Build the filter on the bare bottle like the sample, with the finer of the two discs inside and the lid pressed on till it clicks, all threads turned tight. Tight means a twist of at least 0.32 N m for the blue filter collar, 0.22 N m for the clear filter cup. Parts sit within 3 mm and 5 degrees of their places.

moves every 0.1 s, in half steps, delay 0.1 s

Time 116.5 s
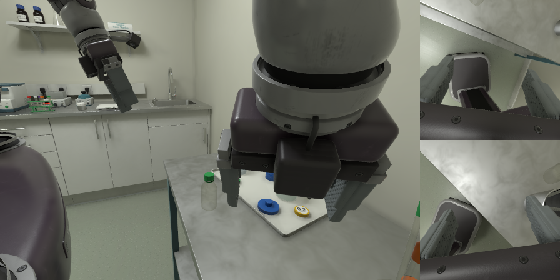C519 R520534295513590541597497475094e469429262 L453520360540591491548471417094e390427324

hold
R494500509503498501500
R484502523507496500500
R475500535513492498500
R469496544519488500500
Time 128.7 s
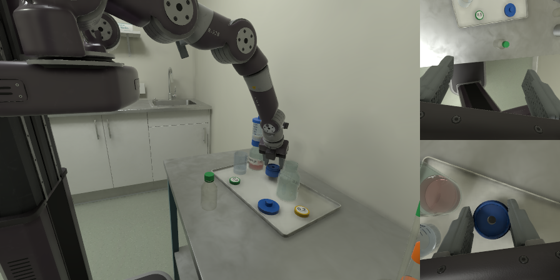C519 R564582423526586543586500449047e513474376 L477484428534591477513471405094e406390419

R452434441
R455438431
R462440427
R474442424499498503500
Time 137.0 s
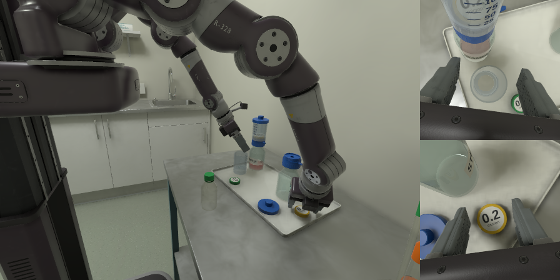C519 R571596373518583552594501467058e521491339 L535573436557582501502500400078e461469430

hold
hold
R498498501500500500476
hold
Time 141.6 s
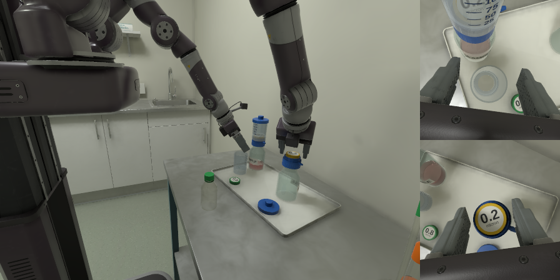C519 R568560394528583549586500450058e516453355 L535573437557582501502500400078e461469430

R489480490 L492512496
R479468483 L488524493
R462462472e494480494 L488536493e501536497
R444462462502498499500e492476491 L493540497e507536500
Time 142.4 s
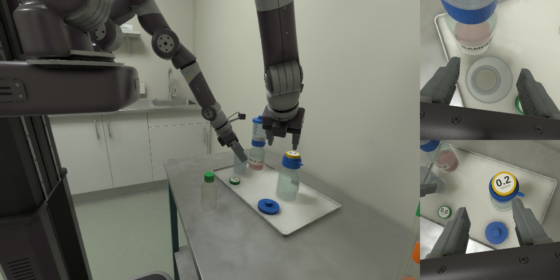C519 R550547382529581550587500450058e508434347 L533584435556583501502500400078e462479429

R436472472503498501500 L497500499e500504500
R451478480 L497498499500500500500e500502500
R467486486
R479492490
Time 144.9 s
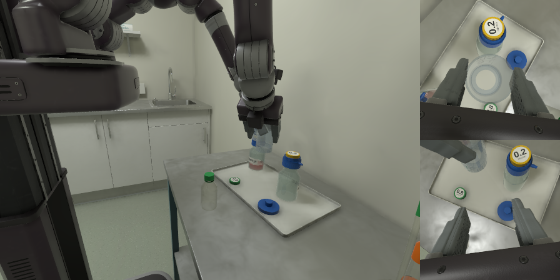C519 R537541376529581552587500451058e503427343 L550545404542583464434500425058e483441424

L518470491498508497500
hold
L500494500
hold
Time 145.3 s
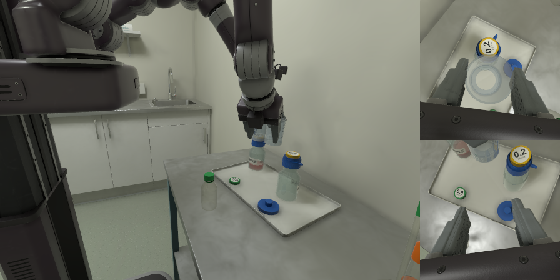C519 R537541376529581552587500451058e503427343 L554540402541582461430501429058e484440424

hold
L511494488
L527490472
L540494459
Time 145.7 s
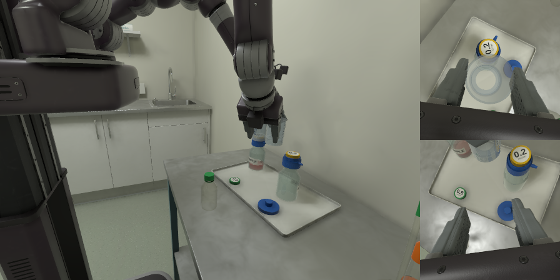C519 R537541376529581552587500451058e503427343 L556539400541582460430500429058e485441422

L548500452500500500500
L539514460
L523528477
L509530492
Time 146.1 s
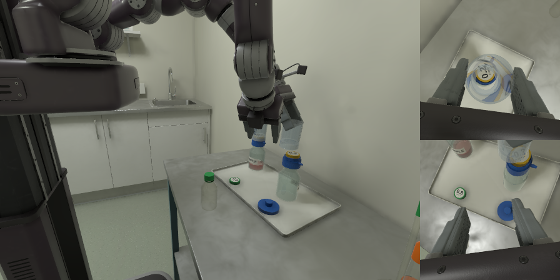C519 R537541376529581552587500451058e503427343 L566542392540583461430500429058e489450418

L500524500
L496518501
L496514501
L496512501
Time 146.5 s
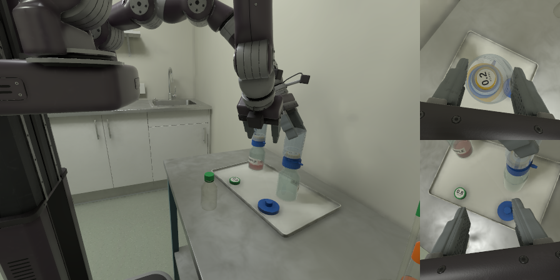C519 R537541376529581552587500451058e503427343 L567546391541582460430500429058e490454418

hold
hold
L497502502
L496494501
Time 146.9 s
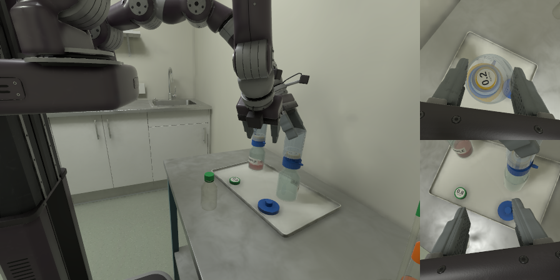C519 R537541376529581552587500451058e503428343 L567546391541582460430500429058e490454418

L498492497
L499492496
L497496499
hold
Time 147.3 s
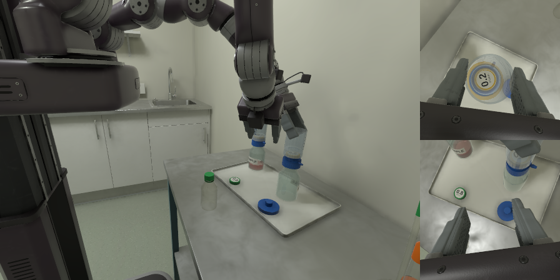C519 R537541376529581552587500451058e503427343 L567545390541582461430501429058e490453417

L497498502
hold
hold
L498504501
L498508501
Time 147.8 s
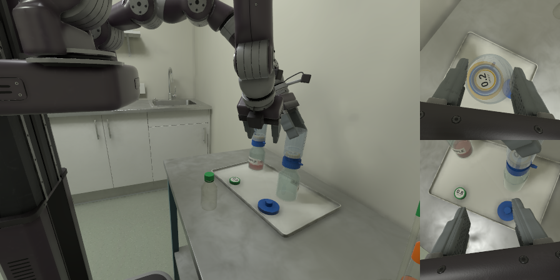C519 R537541376529581552587500451058e503427343 L567546390541582461430500429058e490454417

L497508502
L497506502499500498500
hold
hold
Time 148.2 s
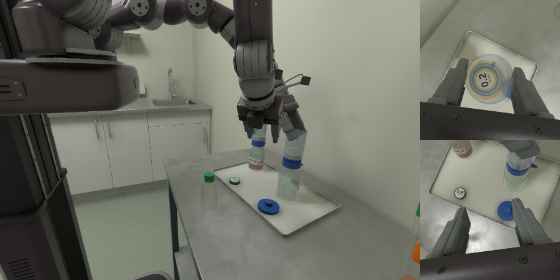C519 R537541376529581552587500451058e503427343 L567547391541582460430500429058e490455418

hold
L498498501500500500500
hold
hold
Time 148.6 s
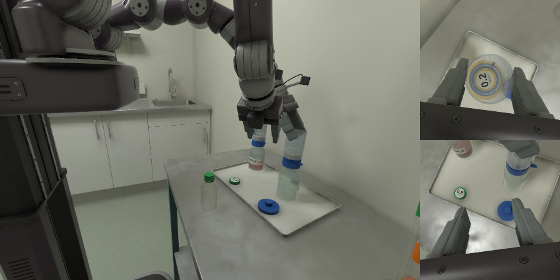C519 R537541376529581552587500451058e503428343 L567547391541582460430500429058e490455418

hold
L497498499500500500520
hold
hold
hold
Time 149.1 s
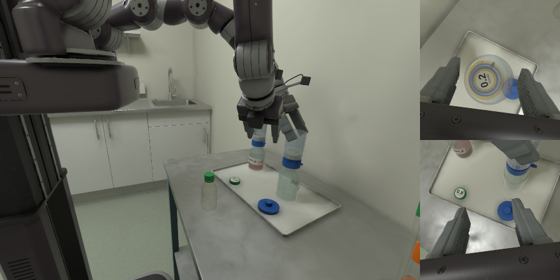C519 R537541376529581552587500451058e503427343 L567547391540582460430500429078e490455418

L497498502499500498512
L493490504499498496500
L488480508498498494500
L483480511493494490500
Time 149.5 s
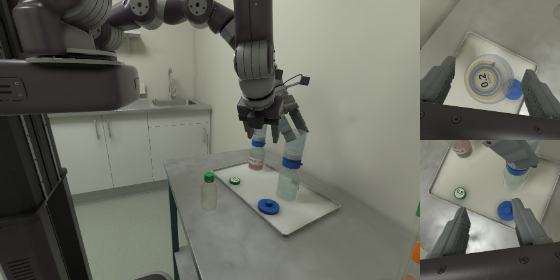C519 R537541376529581552587500451058e503427343 L567546391542581460431501428090e489452418

L475492516490490485500
L472510519488486482500
L472528519486484478500
L475540516483484478500
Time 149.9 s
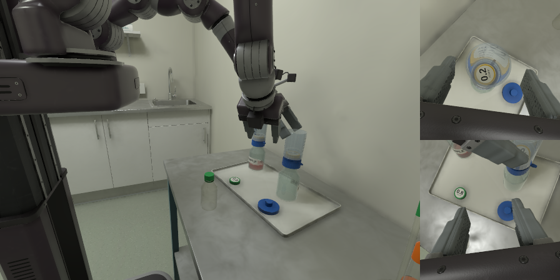C519 R537541376529581552587501451058e503427343 L562546394555572458437502422090e483453421

L477548515483486478500
L475556514483486478500
L474562515483486478500
L475558514485488481500
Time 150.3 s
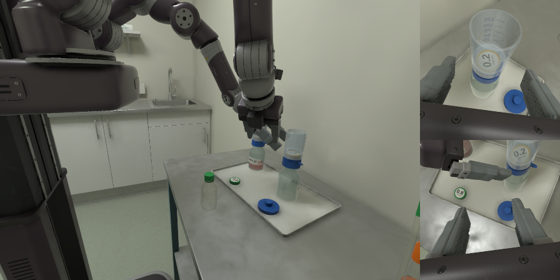C519 R537541376529581552587500451058e503427343 L557556397568559457445502416090e479464422

L479552509488492486500
L491540501493496490500
L502526496496498493500
L504512495
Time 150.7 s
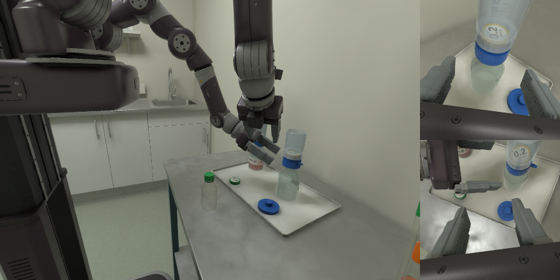C519 R537541376529581552587500451058e503427343 L554568398577546457451500413090e477481423

L501502497
hold
hold
L500514500
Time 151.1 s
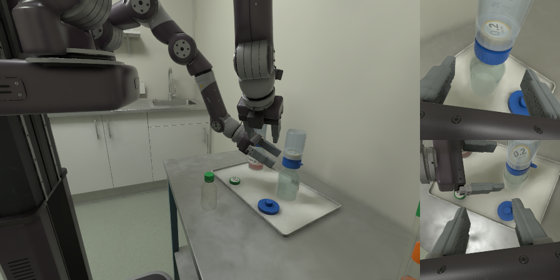C519 R537541376529581552587500451058e503427343 L555570398578545457451500413090e477482423

L502530499
L505544497
L510556493500498500500
L517558489
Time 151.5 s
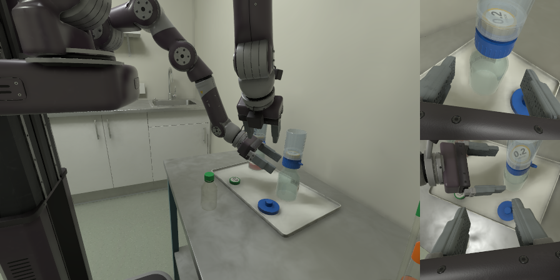C519 R537541376529581552587500451058e503427343 L556578397578545456451500413090e477493422

L523552485
L532540479
L536528479
L531516482
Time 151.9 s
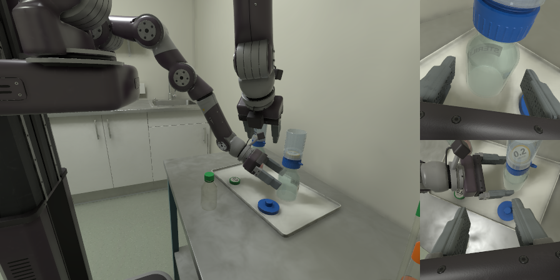C519 R537541376529581552587500451058e503427343 L563589393578545457452500412090e476508420

L521508489
L512504492
L503500498
L500498500
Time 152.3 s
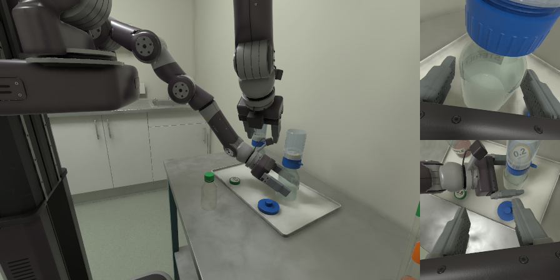C519 R537541376529581552587500451058e503427343 L568591391578545457452500412090e476513418

hold
hold
L497498502500500500468
hold
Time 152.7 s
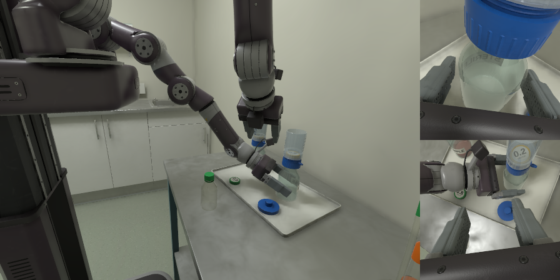C519 R537541376529581552587500451058e503427343 L568591391578545457452500412087e476514419

hold
hold
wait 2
R499496503490478488500 L496490498
R502492503479456475500 L492484496
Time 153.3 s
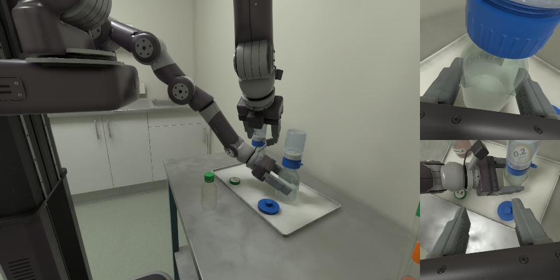C519 R537541376529581552588499453058e502427343 L568591391578545457452500412070e476513418

R502490503475444469500 L489484490
R502490503471436466500 L485494488
R505488504466424463500 L487498492
R509486506464416459500 L491500494
